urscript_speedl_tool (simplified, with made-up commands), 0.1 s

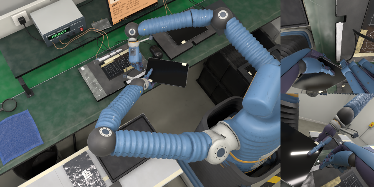R 68 1587 893, 31 95 -10, -22 -3 -97, 0, tips 16 33 144, 15 54 143, 7 37 67, -9 36 58. L 125 1589 866, 36 22 90, -18 -94 30, 2, tips 13 -36 145, 24 -52 141, 11 -53 145, -10 -59 140. Camera 1678, 4 91 41, 100 -4 0

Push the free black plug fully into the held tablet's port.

right: speedl(in_tool([0.007, -0.003, 0.003, -0.02, 0.08, -0.25]), a=5)
right: rq_move(255)
right: set_thumb([0.000, 0.000, 0.000])
right: set_index([0.000, 0.000, 0.000])
right: set_middle([0.000, 0.000, 0.000])
right: set_ring([0.000, 0.000, 0.000])
left: speedl(in_tool([0.000, 0.000, -0.001, 0.00, 0.00, 0.00]), a=5)
left: rq_move(255)
left: set_thumb([0.000, 0.000, 0.000])
left: set_index([0.000, 0.000, 0.000])
left: set_middle([0.000, 0.000, 0.000])
left: set_ring([0.000, 0.000, 0.000])
